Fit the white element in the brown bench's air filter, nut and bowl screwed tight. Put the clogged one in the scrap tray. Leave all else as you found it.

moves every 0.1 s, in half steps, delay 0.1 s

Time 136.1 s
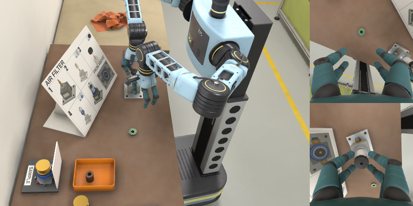C546 R497749537500600500600500495029t519477631i519523631m481523631r481477631e492676611 L508729475500600500450500586065t519541631i519460631m481460631r481540631e555666415

R501500502500340500500
R501500502500340500500e500498500
R503500500500340500500
R503498500500340500500
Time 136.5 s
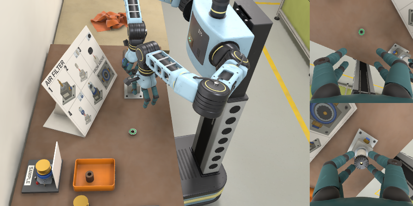C546 R497749537500600500567500574029t519477631i519523631m481523631r481477631e492676611 L508729475500600500450500586065t519541631i519460631m481460631r481540631e555666415

R503498500500342500500
R501498502500342500500e500496500
R501500502498342501500
R501500502498340501500
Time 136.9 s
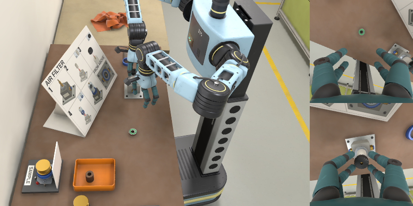C546 R497749537500600500486500599029t519477631i519523631m481523631r481477631e492676611 L508729475500600500450500586065t519541631i519460631m481460631r481540631e555666415

R503500500500340500500
R503498500500340500500e500498500
R503498500500340500500
R501498502500340500500
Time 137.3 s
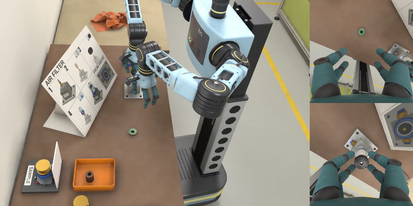C546 R497749537500600500415500552029t519477631i519523631m481523631r481477631e492676611 L508729475500600500450500586065t519541631i519460631m481460631r481540631e555666415

R501500502500342500500
R501500502500342500500e500498500
R501500502500342500500
R501498502500340500500
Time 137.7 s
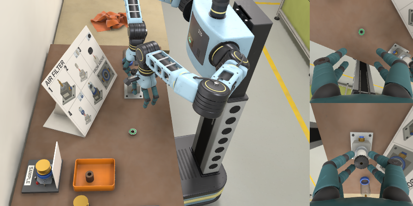C546 R497749537500600500405500468029t519477631i519523631m481523631r481477631e492676611 L508729475500600500450500586065t519541631i519460631m481460631r481540631e555666415

R503498500500340500500m500501500r500501499
R503500500500340500500t500505498i500493498m500493498r500509497e499498496
R503500500500348500500t500502501i500498501m500498501r500502500
R501500502500390500500t500507498i500490497m500489497r500511496
